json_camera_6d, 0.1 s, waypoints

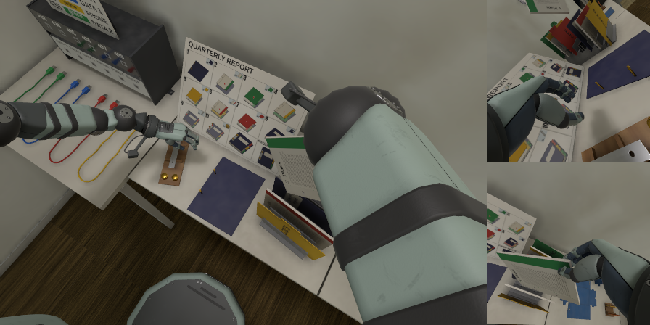R 151 -30 458, -19 37 91, 79 -50 36, 1, tips 12 33 105, 19 47 106, 4 47 105, -8 35 48. L -173 -49 845, 33 40 86, -95 14 29, 30, tips 12 -18 104, 20 -61 105, 5 -61 105, -9 -34 55. Base. Camera 841, -2 -42 -91
{"right": {"position": [0.151, -0.030, 0.458], "rotation": [-0.585, -0.787, 0.197, 0.789, -0.496, 0.362], "gripper": 0.001, "thumb": [0.012, 0.033, 0.105], "index": [0.019, 0.047, 0.106], "middle": [0.004, 0.047, 0.105], "ring": [-0.008, 0.035, 0.048]}, "left": {"position": [-0.173, -0.049, 0.845], "rotation": [0.001, 0.904, -0.427, -0.946, 0.140, 0.294], "gripper": 0.030, "thumb": [0.012, -0.018, 0.104], "index": [0.020, -0.061, 0.105], "middle": [0.005, -0.061, 0.105], "ring": [-0.009, -0.034, 0.055]}, "base": [0.000, 0.000, 0.000]}

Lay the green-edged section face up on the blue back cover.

{"right": {"position": [0.107, -0.006, 0.492], "rotation": [-0.181, -0.967, 0.177, 0.837, -0.057, 0.545], "gripper": 0.000, "thumb": [0.015, 0.052, 0.097], "index": [0.018, 0.037, 0.102], "middle": [0.004, 0.039, 0.101], "ring": [-0.008, 0.036, 0.047]}, "left": {"position": [-0.173, -0.049, 0.845], "rotation": [0.001, 0.905, -0.426, -0.946, 0.139, 0.293], "gripper": 0.030, "thumb": [0.012, -0.018, 0.105], "index": [0.020, -0.060, 0.105], "middle": [0.005, -0.061, 0.105], "ring": [-0.009, -0.034, 0.056]}, "base": [0.000, 0.001, 0.000]}
